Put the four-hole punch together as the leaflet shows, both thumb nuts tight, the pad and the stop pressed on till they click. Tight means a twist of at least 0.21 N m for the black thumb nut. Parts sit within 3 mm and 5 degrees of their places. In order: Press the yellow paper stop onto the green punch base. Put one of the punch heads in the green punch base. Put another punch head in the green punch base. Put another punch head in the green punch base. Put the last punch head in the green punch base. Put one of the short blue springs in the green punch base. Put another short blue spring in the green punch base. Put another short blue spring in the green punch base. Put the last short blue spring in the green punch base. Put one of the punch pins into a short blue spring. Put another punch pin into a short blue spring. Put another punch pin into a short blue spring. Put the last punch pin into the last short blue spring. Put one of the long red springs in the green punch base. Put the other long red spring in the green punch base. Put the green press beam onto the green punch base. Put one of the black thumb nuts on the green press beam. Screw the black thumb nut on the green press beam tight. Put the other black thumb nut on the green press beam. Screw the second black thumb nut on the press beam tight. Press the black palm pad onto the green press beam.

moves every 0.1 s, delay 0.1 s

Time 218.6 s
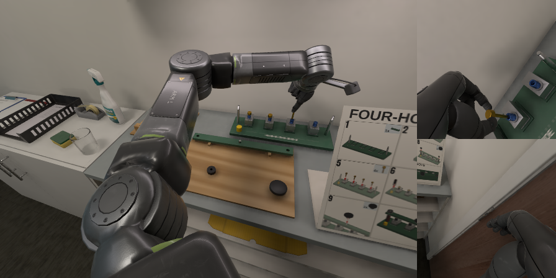C541 R611546186500600500589500546096t515488623i521606624m504606625r487607622l472604602e575547116 L571593392482597517443504418004t515467624i516441625m506455563r490457556l478458551e487544360 E562539

L499501499
L499502500t501492498i501509497
L500502500
L500503500
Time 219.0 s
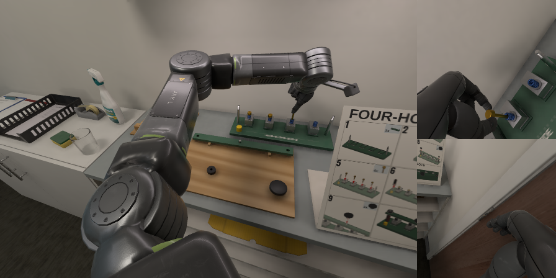C541 R611546186500600500589500546096t515488623i521606624m504606625r487607622l472604602e575547116 L571594392482597517443504418004t515467624i516441625m506455563r490457556l478458551e487545360 E562539

L499504500
L499505500
L499504500
L500504500
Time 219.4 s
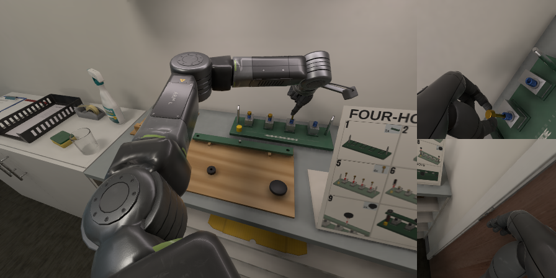C541 R611546186500600500589500546096t515488623i521606624m504606625r487607622l472604602e575547116 L571597392482597517443504418004t515467624i516441625m506455563r490457556l478458551e487546360 E562539

L500504500
L500505500
L499505500
L499505500
